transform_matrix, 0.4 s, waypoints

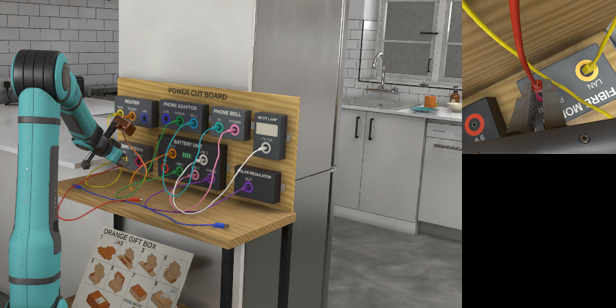R 641 499 71, 79 26 -56, -14 96 24, 10. Camera -525 -1259 545, 68 70 -20, 72 -69 4
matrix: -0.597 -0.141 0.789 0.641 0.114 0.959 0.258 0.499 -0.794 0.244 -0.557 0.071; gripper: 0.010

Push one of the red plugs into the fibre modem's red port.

matrix: -0.591 -0.144 0.794 0.676 0.111 0.960 0.256 0.504 -0.799 0.239 -0.552 0.072; gripper: 0.000
